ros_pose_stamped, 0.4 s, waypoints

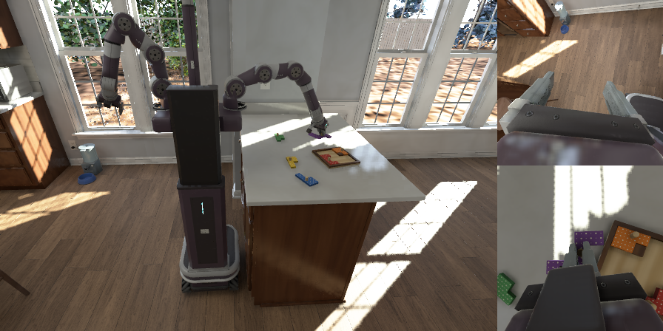R 194 -750 111, 42 -45 -79, -73 -68 0, 13. L 103 484 308, 57 37 -73, 8 -91 -40, 94. Base. Camera -1306 -164 769, 86 -6 -51, -7 -100 1
right_pose: {position: {x: 0.1941, y: -0.7495, z: 0.1112}, orientation: {x: 0.867, y: -0.376, z: 0.301, w: 0.128}}
right_gripper: {position: 0.0134}
left_pose: {position: {x: 0.1026, y: 0.4835, z: 0.3076}, orientation: {x: -0.930, y: 0.027, z: -0.303, w: 0.206}}
left_gripper: {position: 0.0940}
base: {forward: 0.0000, left: 0.0000, turn_left: 0.000}

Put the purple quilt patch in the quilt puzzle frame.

right_pose: {position: {x: 0.0599, y: -0.8381, z: 0.0919}, orientation: {x: 0.789, y: -0.519, z: 0.273, w: 0.181}}
right_gripper: {position: 0.0005}
left_pose: {position: {x: 0.1021, y: 0.4833, z: 0.3078}, orientation: {x: -0.930, y: 0.026, z: -0.303, w: 0.206}}
